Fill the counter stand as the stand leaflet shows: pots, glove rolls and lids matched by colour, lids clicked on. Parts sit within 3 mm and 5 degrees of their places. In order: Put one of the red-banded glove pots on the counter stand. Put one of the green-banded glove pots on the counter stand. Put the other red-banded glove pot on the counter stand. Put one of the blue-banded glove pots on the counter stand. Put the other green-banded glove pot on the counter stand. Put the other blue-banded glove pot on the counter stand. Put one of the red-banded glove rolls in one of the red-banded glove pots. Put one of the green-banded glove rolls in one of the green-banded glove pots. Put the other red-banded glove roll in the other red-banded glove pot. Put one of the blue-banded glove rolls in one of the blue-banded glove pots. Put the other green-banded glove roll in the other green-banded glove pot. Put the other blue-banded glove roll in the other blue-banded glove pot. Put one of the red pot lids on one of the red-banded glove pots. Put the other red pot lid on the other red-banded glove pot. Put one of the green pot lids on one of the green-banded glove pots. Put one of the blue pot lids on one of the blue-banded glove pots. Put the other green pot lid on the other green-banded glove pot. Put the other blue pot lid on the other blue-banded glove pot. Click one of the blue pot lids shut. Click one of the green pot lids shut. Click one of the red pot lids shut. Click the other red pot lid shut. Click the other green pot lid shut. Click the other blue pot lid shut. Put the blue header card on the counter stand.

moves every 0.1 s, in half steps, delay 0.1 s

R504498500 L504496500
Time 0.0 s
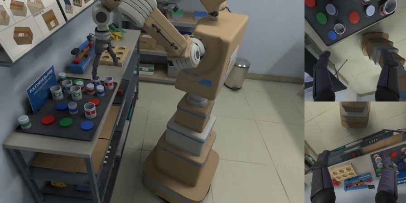C538 R518598530500600500451500413126t500426646i500574647e570530559 L457619456500600500549500587126t500575646i500426647e494541416

R504494500 L504494500
R504486500e492494498 L504484500e506478508
R504474502e488482499 L504472500e511458511
R504462502e488472497 L504462502e511448511
R504456500e490468491 L504454502e511446513
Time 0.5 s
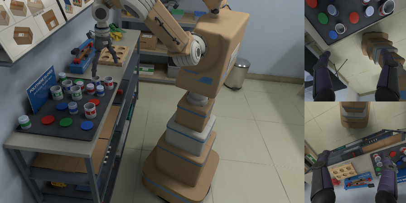C538 R518592531500600500451500413126t500426646i500574647e569526559 L457614456501600500549500587126t500575646i500426647e497533418

R504446500e497464486 L502442500e515440515
R504448500e497464486 L502446500e511446511
R504456500e494464492 L504454500e506452508
R504458502e494464496 L504456502e504454506
R504458502e494466496 L504458502e504454506
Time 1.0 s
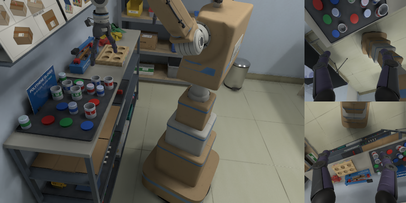C538 R518581530500600500451500413126t500426646i500574647e569517557 L457602456500600500549500587126t500575646i500426647e500520420

R504458500e494466494 L504456500e504454508
R504458500e494466494 L504456500e504456506
R504458500e494466496 L504456500e502458506
R504458500e494464496 L502456500e500458506
R506458502e494464496 L502456502e498460504
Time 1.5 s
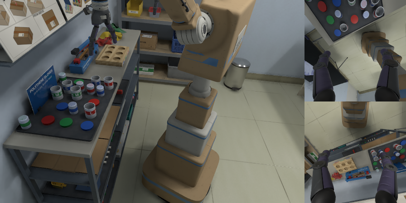C538 R517569530500600500451500413126t500426646i500574647e568506557 L457590456500600500549500587126t500575646i500426647e501507421

R506456502e494464496 L504456502e498460504
R504460502e494466498 L504458500e496462502
R504462500e496464496 L504460500e496462502
R504460500e496462498 L504460500e496462502
R506466502e492464506 L504464500e492462502
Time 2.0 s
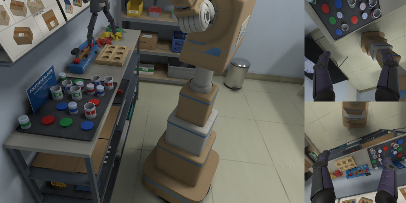C538 R517558530500600500451500413126t500426646i500574647e567496557 L457580456500600500549500587126t500575646i500426647e501496422

R506478502e492476508 L504476502e492474502
R504490502e496490502
hold
hold
hold
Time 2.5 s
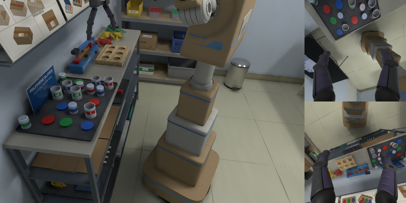C538 R517555531500600500451500413126t500426646i500574647e566490558 L457576456501600500549500587126t500575646i500426647e501490421

hold
hold
Re508494496
Re520486495 L504496500
Re524484497
Re522484497
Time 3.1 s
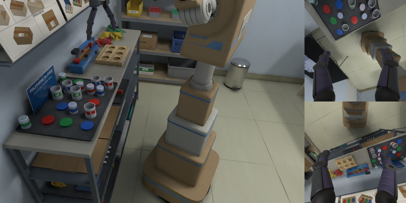C538 R517555530500600500451500413126t500426646i500574647e568488558 L457576456500600500549500587126t500575646i500426647e501490421

Re520486499
Re516490499
hold
hold
hold
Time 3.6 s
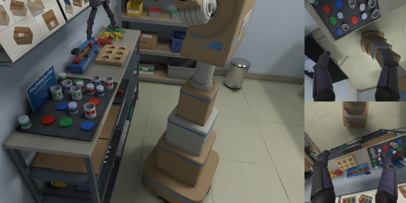C538 R518555531500600500451501413126t500426646i500574647e573485558 L457576456500600500549500587126t500575646i500426647e501490421

B500501502
B501502507
B503505514
B505508523
B507511531
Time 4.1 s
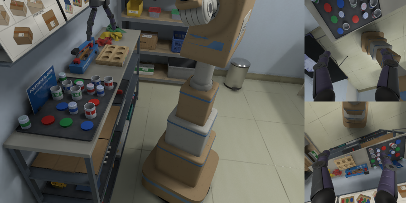C538 R515554528500600500454500411126t500426646i500574647e568485556 L457576451500600500546500589126t500575646i500426647e502490417

B508514539
B509516546
B510518553
B512521560
B513523565
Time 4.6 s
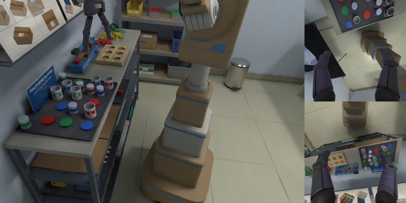C538 R504554513500600500467500406126t500426646i500574647e554485549 L458576429500600500533500595126t500575646i500426647e508490402

B513525569
B514526573
B514527577
B514528578
B515529580
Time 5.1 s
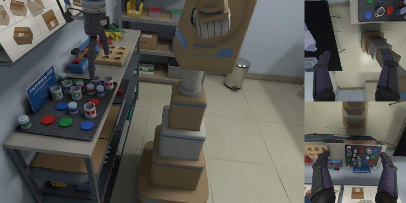C538 R491555482500600500494500400126t500426646i500574647e529485531 L469576388500600500506500600126t500575646i500426647e524490376

B516529582
B515528580
B515529581
B515528578
B514527574
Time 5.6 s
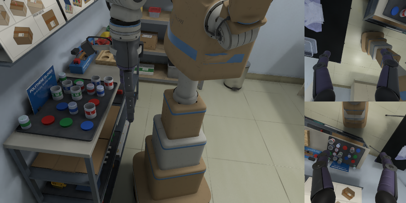C538 R487554444500600500525500403126t500426646i500574647e508485503 L494576348500600500475500597126t500575646i500426647e551490354

B514526573
B513523566
B512522562
B510520556
B510518550
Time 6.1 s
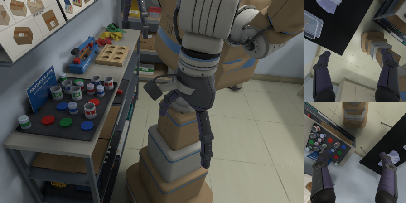C538 R493554410500600500551500414126t500426646i500574647e496485470 L528576320500600500448500586126t500575646i500426647e582490341

B509515543
B507512536
B505510528
B504507519
B503504511
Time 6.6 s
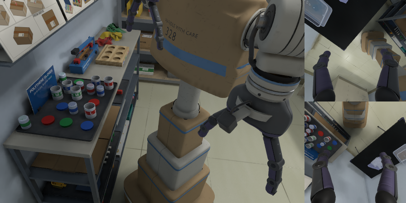C538 R499554394500600500562500422126t500426646i500574647e495485457 L546576310500600501438500578126t500575646i500426647e595490338

hold
hold
hold
hold
hold
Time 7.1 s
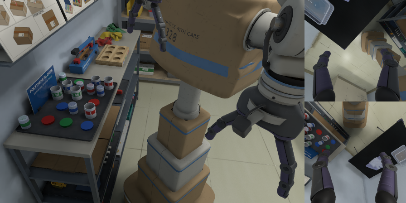C538 R500554393500600500564500423126t500426646i500574647e495485454 L548576309500600500436500577126t500575646i500426647e597490338

hold
hold
hold
hold
R502500504
R504504502500498498500
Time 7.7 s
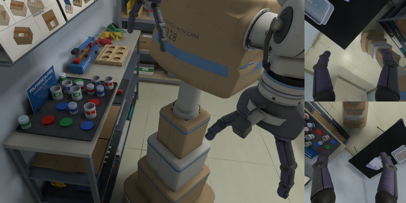C538 R501555392500600500564500423126t500426646i500574647e495485454 L548576309500600500436500577126t500575646i500426647e597490338

R510508499500496494500
R514514495501492488500
R520522493499490484500
R526526491497488482500
R533530490497486478500
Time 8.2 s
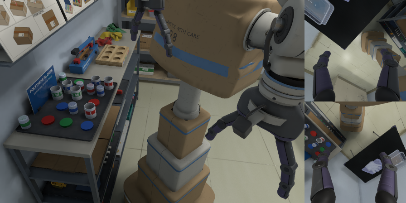C538 R505559390510600501568494427126t500426646i500574647e490487452 L548576309500600500436500577126t500575646i500426647e597490338

R541532486497486472500
R547532484496486468500
R553530483494486464500
R561524483492486458500
R565518481490490453500
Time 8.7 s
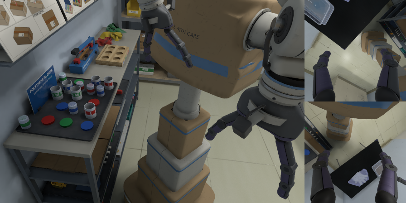C538 R518568385538593501573471438126t500426646i500574647e478497445 L548576309500600500436500577126t500575646i500426647e597490338

R567510482489494447500
R567498480487498443500
R561486475485502441500
R552476471485506437500
R540466466485512435500
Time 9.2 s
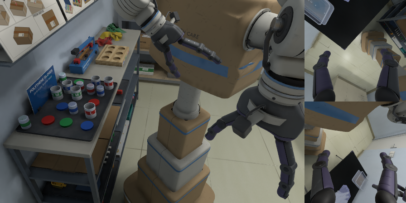C538 R538567377582557493545429446126t500426646i500574647e458526439 L548576309500600500436500577126t500575646i500426647e597490338

R526456459477518435500
R513442449460524432500
R489428441447534433500
R455422440447548435500
R417430444453560439500
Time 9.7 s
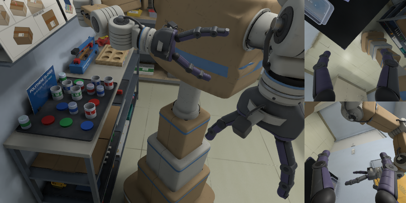C538 R538549360591493460482405475126t500425646i500574647e451559443 L548576309500600500436500577126t500575646i500426647e597490338

R381446446463572442500e515642549
R370462453483576443500e536632544
R380476462505572442500e552612533
R387494472523564443500e567598524
R387518486533558446500e573586522
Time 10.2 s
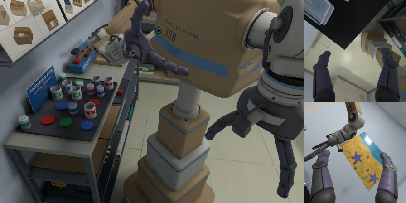C538 R504539346534456417434426512126t500425646i500574647e460591453 L548576309500600500436500577126t500575646i500426647e597490338

R376546501539554444500e575578524
R363582519543552440500e577572530
R354622536545550440500e574566542
R355656554545548440500e571558552
R372676573545546440500e567550558
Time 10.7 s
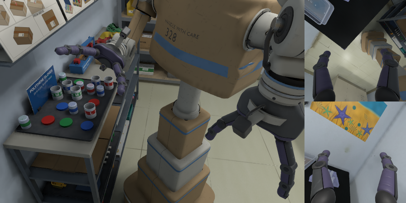C538 R469563350479487403413458524126t500425646i500574647e476607461 L548576309500600500436500577126t500575646i500426647e597490338

R401674587541540446500e563538553
R425670596541536448500e561532551
R449652597536532454500e554522543
R467636598532528460500e548516541
R481618595530524464500e540510534
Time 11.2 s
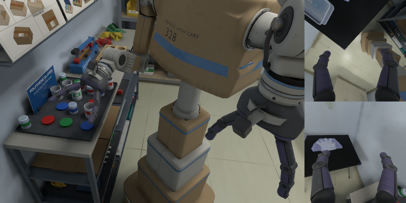C538 R447610374455537419411488544126t500425646i500574647e492618478 L548576309500600500436500577126t500575646i500426647e597490338

R492598584526520469500e533506528
R498578572521518475500e525504521
R501554556515512481500
R502536540511508487500
R501518522506506494500
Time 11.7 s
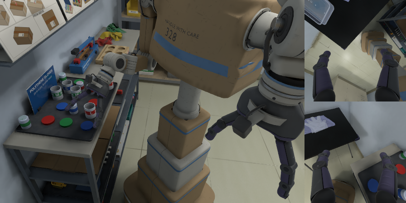C538 R445633394456562435417500556126t500425646i500574647e502620486 L548576309500600500436500577126t500575646i500426647e597490338

R499506510
hold
hold
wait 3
R502496504
R502494504
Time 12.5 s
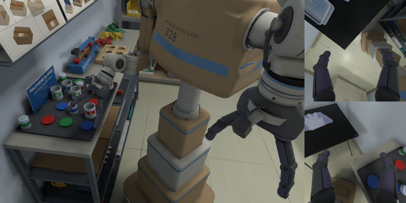C538 R445635395456564437418500558126t500425646i500574647e501620488 L548576309500600500436500577126t500575646i500426647e597490338

R502496504
hold
hold
R500498506t500501500i500499500
R499502518500502498500t500512500i500488500
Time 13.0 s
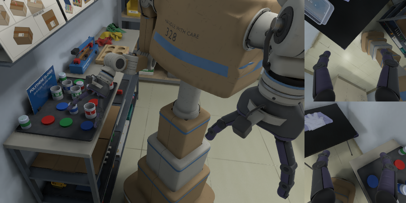C538 R446634396456564437418500558126t500425646i500574647e501620488 L548576309500600500436500577126t500575646i500426647e597490338

R496510536502504498500
R491518558502508498500t500511500i500489500
R490524576502510498500t500507499i500490499
R487528587504512498500t500506500i500489500
R485532593504516496500t500505500i500489500
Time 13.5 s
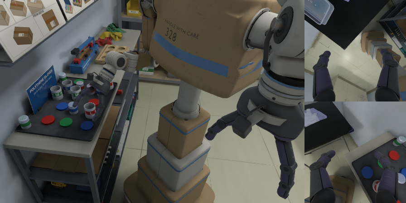C538 R443639410453566442422500563100t500441646i500558647e507620496 L548576309500600500436500577126t500575646i500426647e597490338

R485532593502518496500t500506500i500488500
R487534595502520496500t500507500i500489500
R485536593504520496500t500508500i500489500e519484559
R485538589504520496500t500508500i500495500e515482555
R488534573502518498500t500508500i500496500e516484539
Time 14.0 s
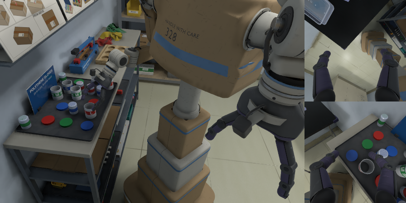C538 R439649435446570453434501575074t500451646i500541647e515616513 L548576309500600500436500577126t500575646i500426647e596490338

R493530554502514498500t500508500e515490523
R496522532502508500500t500498500i500496500e509496511
R497512516500504500500t500509499i500481497
R500504506500502500500t500504499i500494499
Rt500516498i500484497
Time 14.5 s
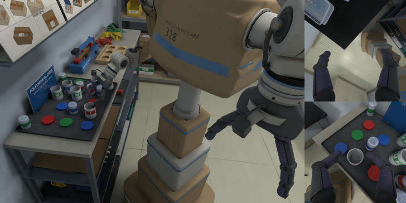C538 R438656445443571458441501581050t500462646i500529645e518613519 L548576309500600500436500577126t500575646i500426647e596491338

Rt500499500i500510501
Rt500497501
hold
hold
hold
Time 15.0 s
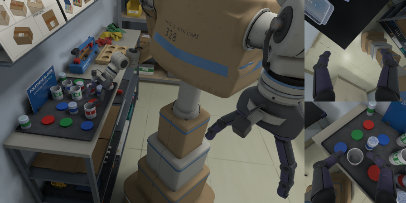C538 R438656445443571458441500581061t500461646i500538646e518613519 L548576309500600500436500577126t500575646i500426647e596491338

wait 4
R500518502
R500538502
R500538502
R502526502t500505500i500495500
R502514502
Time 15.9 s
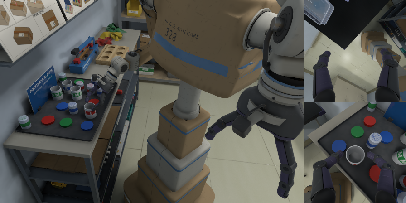C538 R437662445443571459441500581061t500461646i500538646e518614518 L548576309500600500436500577126t500575646i500426647e596491338

Rt500505500
Rt500505500i500495500
Rt500505500i500495500
Rt500505500
Rt500504499i500494499
Rt500512497i500482496
Rt500519494i500471491
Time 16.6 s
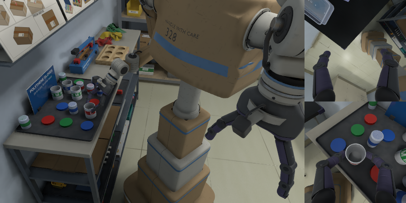C538 R438664445443571458441500581048t500468647i500533647e518614518 L548576309500600500436500577126t500575646i500426647e596491338

Rt500520494i500470490
Rt500521494i500469490
R500496502
R502484504
R502468508500502500500
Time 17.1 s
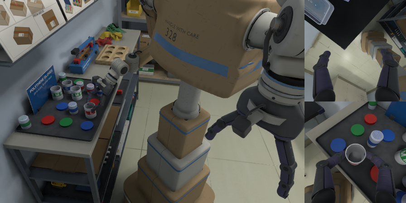C538 R437664445443571458441500581045t500470646i500531646e518614518 L548576309500600500436500577126t500575646i500426647e596491338

R501450526500508500500
R500438546500514500500
R496444570500524500500
R493456590500532500500
R491470598500536500500
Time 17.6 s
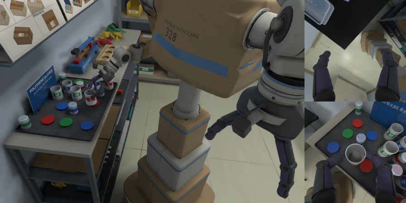C538 R437651457438571467453501588045t500470646i500531646e523611522 L548576309500600500436500577126t500575646i500426647e596491338

R487482599500538502500
R485490597502540502500
R483494597502540500500
R483498595500540500500
R483498599500540500500
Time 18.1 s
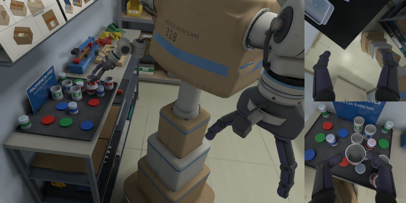C538 R433647484430571491487501599045t500470646i500531646e532607522 L548576309500600500436500577126t500575646i500426647e596491338

R483496599502540500500e498502494
R483496601502540500500e492504496
R482496605502538500500e488504505
R482496609500538502500e483500517
R484496611500538500500e480492531
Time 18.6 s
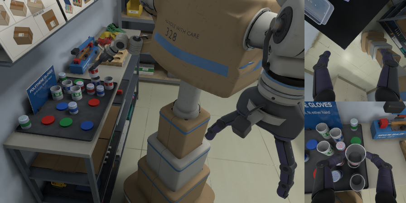C538 R428646515432571519527501596045t500470646i500531646e530606525 L548576309500600500436500577126t500575646i500426647e596491338

R486494611502536500500e480486537
R492494612502534500500
R496494612500532500500
R498494610500530500500e493494512
R502494610500528500500e490502503
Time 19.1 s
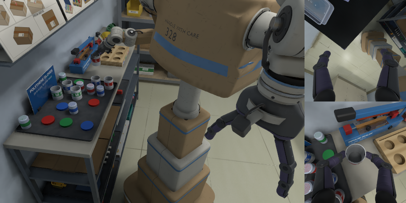C538 R425645543441571538554500584045t500470646i500531646e527603532 L548576309500600500436500577126t500575646i500426647e596491337

R506494608500526500500e486512491
R510494609500524500500e479524475
R512492609500524500500e473524479
R514492607500524500500e467520484
R516492611502522500500e464510498
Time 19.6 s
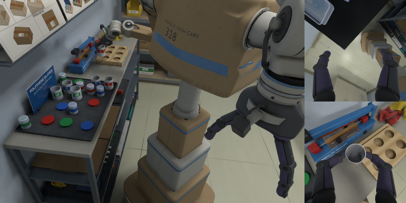C538 R428644573451571550572501569045t500470646i500531646e522607529 L548576309500600500436500577126t500575646i500426647e596491337

R516492609502520500500e467496520
R516492609502520500500e468486534
R514492609502518500500e468480540
R514492611502516500500e466474544
R512494611502514500500e461468548
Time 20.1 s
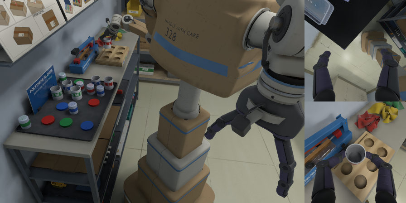C538 R432644606462571559585501553045t500470646i500531646e511605536 L548576309500600500436500577126t500575646i500426647e596491337

R508506607502512500500e459462548
R505520602502510500500
R502532574502506498500
R502536544504504498500
R503526520
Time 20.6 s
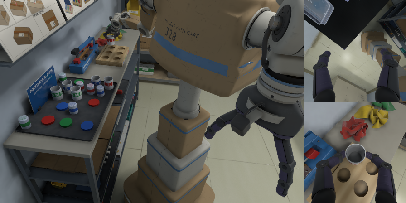C538 R433650628467572561589501546045t500470646i500531646e501597545 L548576310500600500436500577126t500575646i500426647e596491337

R502512506
R502504502502500500500
hold
hold
hold
hold
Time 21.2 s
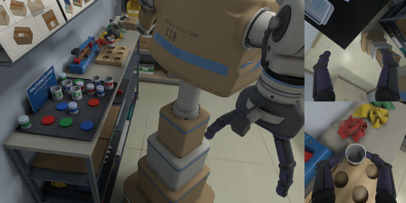C538 R433654630467571563589500546045t500470646i500531646e497596546 L548576310500600500436500577126t500575646i500426647e596491337

hold
R504496496
hold
R504496498
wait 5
R502508498
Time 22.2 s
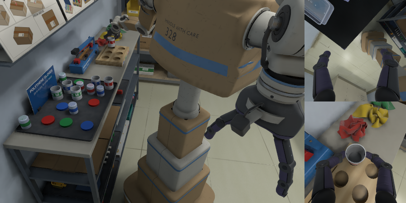C538 R433654629468571563589500546045t500470646i500531646e498597545 L548576310500600500436500577126t500575646i500426647e596491337

R500518498
R500520498
R502518498
R502518500
R502518500
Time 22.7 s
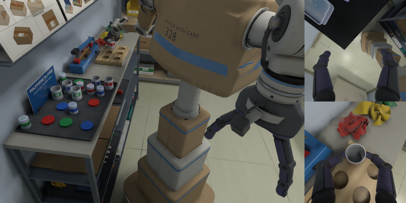C538 R433659629468571563589500546045t500470646i500531646e495597545 L548576310500600500436500577126t500575646i500426647e596491337

R502508498
hold
hold
R504498500
hold
Rt500515496i500476493
